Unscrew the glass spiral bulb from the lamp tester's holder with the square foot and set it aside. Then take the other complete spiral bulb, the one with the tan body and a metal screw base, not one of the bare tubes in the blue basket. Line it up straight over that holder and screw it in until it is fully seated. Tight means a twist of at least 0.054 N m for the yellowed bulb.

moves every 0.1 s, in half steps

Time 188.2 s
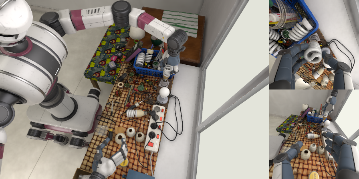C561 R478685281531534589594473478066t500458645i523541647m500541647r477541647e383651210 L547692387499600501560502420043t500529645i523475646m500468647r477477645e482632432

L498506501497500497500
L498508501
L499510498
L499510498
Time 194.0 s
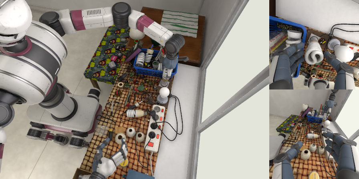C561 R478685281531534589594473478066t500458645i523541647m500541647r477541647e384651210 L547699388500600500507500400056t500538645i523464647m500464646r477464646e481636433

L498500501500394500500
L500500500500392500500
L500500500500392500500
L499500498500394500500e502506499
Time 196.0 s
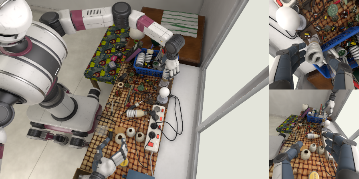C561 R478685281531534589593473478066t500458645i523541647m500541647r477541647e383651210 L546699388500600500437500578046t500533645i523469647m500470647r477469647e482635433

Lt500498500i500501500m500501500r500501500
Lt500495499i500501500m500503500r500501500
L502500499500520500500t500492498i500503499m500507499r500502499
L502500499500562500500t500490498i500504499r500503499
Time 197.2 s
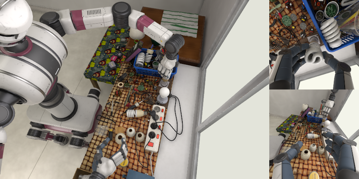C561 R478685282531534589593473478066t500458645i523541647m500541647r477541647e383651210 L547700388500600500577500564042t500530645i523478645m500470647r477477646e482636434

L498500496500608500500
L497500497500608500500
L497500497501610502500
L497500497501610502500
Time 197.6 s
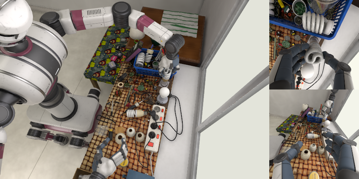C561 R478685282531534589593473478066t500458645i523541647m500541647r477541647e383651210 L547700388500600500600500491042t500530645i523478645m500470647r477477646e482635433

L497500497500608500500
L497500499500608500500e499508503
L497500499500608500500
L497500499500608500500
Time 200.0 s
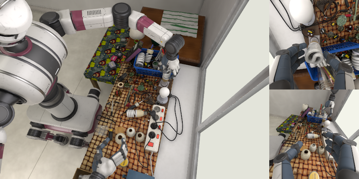C561 R478685281531534589594473478066t500458645i523541647m500541647r477541647e383651210 L547700388500600500413500550054t500536645i523469646m500464647r477468647e482636433

L500500500500498500500i500495501
L500500500500466500500r500498500
L500500500500424500500
L500500500500400500500
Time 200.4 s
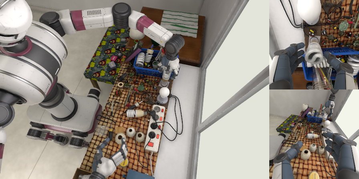C561 R478685282531534589593473478066t500458645i523541647m500541647r477541647e383651210 L547700388500600500403500525056t500538645i523465647m500464647r477465647e482636433

L501500502500394500500
L499500503500392500500
L498500501500392500500
L500500500500394500500
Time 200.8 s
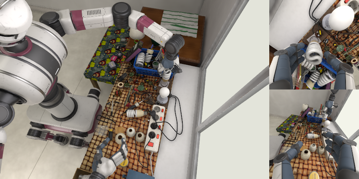C561 R478685281531534589593473478066t500458645i523541647m500541647r477541647e383651210 L546700388500600500414500449056t500538645i523465647m500464647r477464647e482636433

L500500500500394500500e500506500
L500500500500394500500
L500500500500394500500
L500498500500394500500
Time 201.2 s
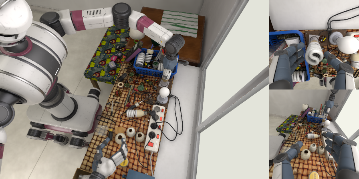C561 R478685282531534589594473478066t500458645i523541647m500541647r477541647e383651210 L547700388500600500474500403056t500538645i523465647m500464647r477464647e482636433

L498500501500392500500
L498500501500392500500
L500500500500394500500
L500500500500394500500
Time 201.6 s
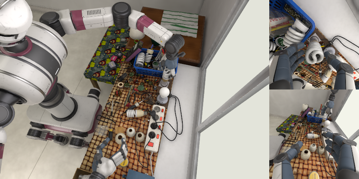C561 R478685281531534589593473478066t500458645i523541647m500541647r477541647e383651210 L546700388500600500550500414056t500538645i523465647m500464647r477464647e482636434

L500500500500394500500
L500500500500394500500e500506500
L499500498500394500500
L500500500500392500500
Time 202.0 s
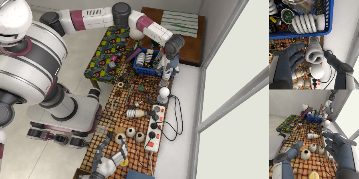C561 R478685281531534589593473478066t500458645i523541647m500541647r477541647e383651210 L546700388500600500597500474056t500538645i523465647m500464647r477464647e481636434

L500500500500392500500
L500500500500394500500
L499500498500394500500t500497500i500503500m500503500r500503500
L501500497500394500500t500495500i500505500m500505500r500505500
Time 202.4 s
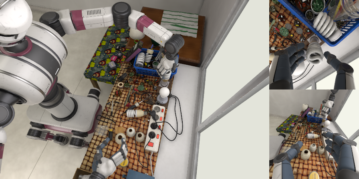C561 R478685281531534589593473478066t500458645i523541647m500541647r477541647e383651210 L546700388500600500586500550056t500538645i523465647m500464647r477465647e481636434

L502500499500396500500i500505500m500505500r500505500
L500500500500428500500t500495500i500505500m500506500r500505500
L500500500500470500500t500495500i500505500m500506500r500505500
Lt500499500i500501500m500501500r500501500
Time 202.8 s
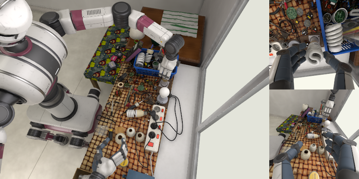C561 R478685282531534589593473478066t500458645i523541647m500541647r477541647e383651210 L547700388500600500550500587045t500533645i523471647m500470647r477470647e482635433

Lt500496499i500501499m500501499r500501499
L500500500500504500500t500492498i500502499m500503499r500502499
L498500501500536500500t500489497i500504499m500506498r500504499
L498500501500576500500e500508500
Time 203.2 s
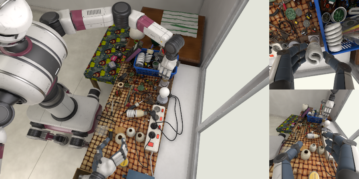C561 R478685282531534589594473478066t500458645i523541647m500541647r477541647e383651210 L547700388500600500558500581044t500531645i523473646m500470647r477473646e482635434

L500500500501600502500t500489498i500504500m500508499r500504500
L500500500500606500500
L497498499500606500500i500503500r500503500
L497500499500608500500
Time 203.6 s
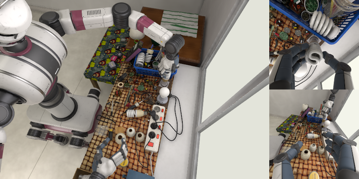C561 R478685281531534589594473478066t500458645i523541647m500541647r477541647e383651210 L547700388500600500598500520043t500531645i523477646m500470647r477476646e481636433

L497500499500608500500
L498500501500608500500
L498500501500606500500t500490498
L498500501500606500500
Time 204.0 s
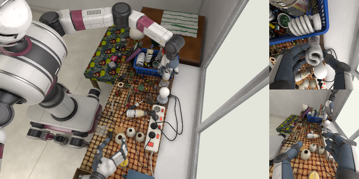C561 R478685281531534589594473478066t500458645i523541647m500541647r477541647e383651210 L547700388500600500584500445043t500531645i523478646m500470647r477477646e481636433

L498500501500608500500t500491498i500499500r500499500
L499500503500608500500
L499500503500606500500t500492498e502506504
L499500503500606500500
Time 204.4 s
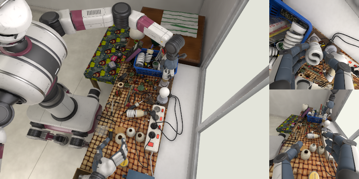C561 R478685281531534589593473478066t500458645i523541647m500541647r477541647e383651210 L547701388500600500521500402043t500531645i523477646m500470647r477477646e482636433

L499500503500608500500t500491498
L499500503500608500500
L501500502500606500500t500489498i500502500m500510498r500502500
L501500502500604500500
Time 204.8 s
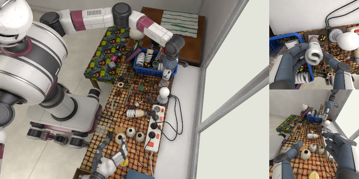C561 R478685281531534589593472478066t500458645i523541647m500541647r477541647e383651210 L547701388500600500446500416043t500530645i523477646m500470647r477477646e482636433

L501500502500586500500
L501500502500562500500t500491498m500508499r500501500
L501500502500548500500t500492499i500499500m500507499r500500499
L501500502500544500500t500493499r500499500
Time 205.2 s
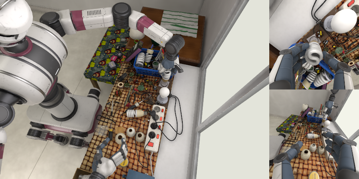C561 R478685281531534589593473478066t500458645i523541647m500541647r477541647e383651210 L547701388500600500411500454043t500530645i523478646m500470647r477477646e482636433

L501500502500542500500t500494499m500507499
L501500502500542500500i500499500
L501500502500542500500r500499500
L503500501500542500500t500495499
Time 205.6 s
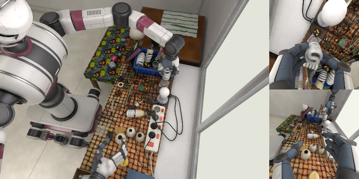C561 R478685281531534589593473478066t500458645i523541647m500541647r477541647e384651210 L547701388500600500401500483043t500530645i523477646m500469647r477477646e482636433

L503500501500544500500
L501500502500544500500t500493498m500508498
L500500504500534500500t500491498i500501500m500509498r500501500
L502500504500522500500t500490498
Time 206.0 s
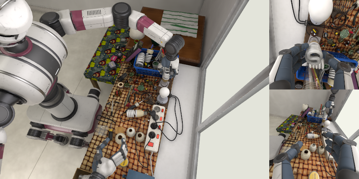C561 R478685281531534589593473478066t500458645i523541647m500541647r477541647e384651210 L547701388500600500401500513043t500531645i523477646m500470647r477476646e482636433

L503500501500516500500m500509498r500502500
L503500501500516500500i500501500
L501500502500514500500t500491498
L501500502500514500500t500492498r500499500
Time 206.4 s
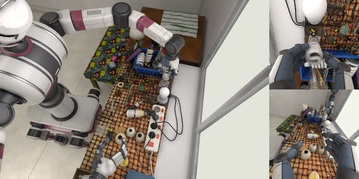C561 R478685282531534589593473478066t500458645i523541647m500541647r477541647e384651210 L547701388500600500403500524043t500530645i523477646m500470647r477478646e482636433

L502500499500512500500m500507499
L502500499500508500500t500493499i500499500
Lt500494499
L500500500500504500500
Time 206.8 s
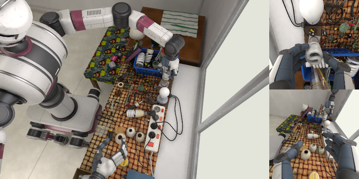C561 R478685281531534589593472478066t500458645i523541647m500541647r477541647e383651210 L547701388500600500404500529043t500531645i523477646m500470647r477477646e482636433

L500500500500504500500t500493499
L501500502500504500500i500501500m500508498
L502500499500504500500t500493498
hold
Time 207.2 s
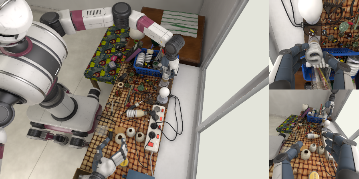C561 R478685281531534589593473478066t500458645i523541647m500541647r477541647e383651210 L547701388500600500405500531043t500531645i523477646m500470647r477477646e482636433

hold
Lt500494499m500506499
L500500500t500497500m500502500
Lt500501500i500499500m500499500
Lt500502500i500498500m500498500r500498500
Lt500503500i500496500m500497500r500496500
Lt500504500i500495500m500496500r500495500
Lt500509500i500487501m500493500r500488501
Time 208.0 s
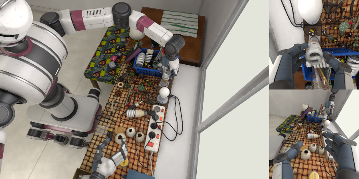C561 R478685281531534589593473478066t500458645i523541647m500541647r477541647e384651210 L547701388500600500405500532049t500534645i523474646m500467647r477473646e482636433

Lt500506500m500495500
Li500491500
Lr500496500
L500498500t500501500i500497500m500498500r500497500
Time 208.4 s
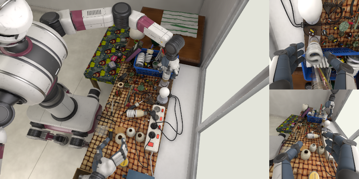C561 R478685281531534589593473478066t500458645i523541647m500541647r477541647e384651210 L547701388500600500405500532059t500539645i523463647m500463647r477464647e482636433

L498482501498500496500i500498500e495500513
L498462501498500490500t500502500i500498500r500497500
L488452503498500486500
L478452505496500482500t500502500i500498500m500498500r500498500
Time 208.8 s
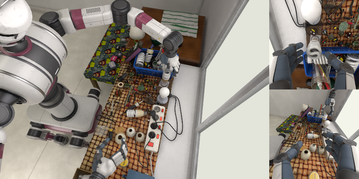C561 R478685281531534589593472478066t500458645i523541647m500541647r477541647e384651210 L546694388506600499405506532062t500541645i523461647m500461647r477461647e480634438

L464452507497500477500
L449452509495500474500t500502500i500498500r500499500
L439450510494500472500r500499500
L433452512494500472500
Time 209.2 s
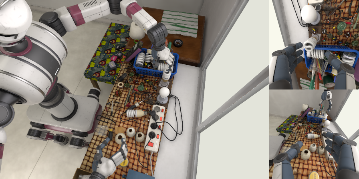C561 R478685281531534589594473478066t500458645i523541647m500541647r477541647e384651210 L536684390526597496409526531065t500542645i523459647m500460647r477460647e473629455

L451470508496500480500
L479488503
hold
hold
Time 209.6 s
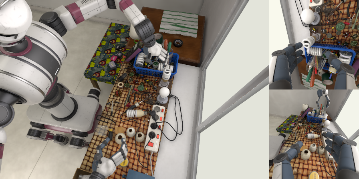C561 R478685281531534589594473478066t500458645i523541647m500541647r477541647e384651210 L530680391534594494411534531065t500542645i523459647m500460647r477460647e469627462

hold
hold
hold
hold
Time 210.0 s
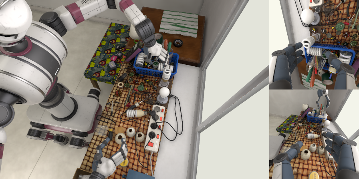C561 R478685281531534589593473478066t500458645i523541647m500541647r477541647e383651210 L530679391534594494411534531065t500542645i523459647m500460647r477460647e469627462

hold
hold
hold
hold
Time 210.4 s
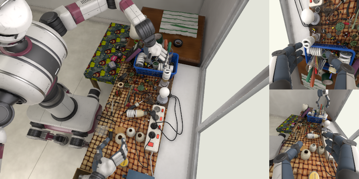C561 R478685281531534589593473478066t500458645i523541647m500541647r477541647e383651210 L530679391534594494411534531065t500542645i523459647m500460647r477460647e469627462

hold
hold
hold
hold
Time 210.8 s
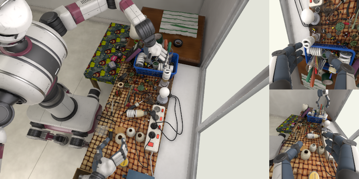C561 R478685281531534589593473478066t500458645i523541647m500541647r477541647e383651210 L530679391534594494411534531065t500542645i523459647m500460647r477460647e469627462

done
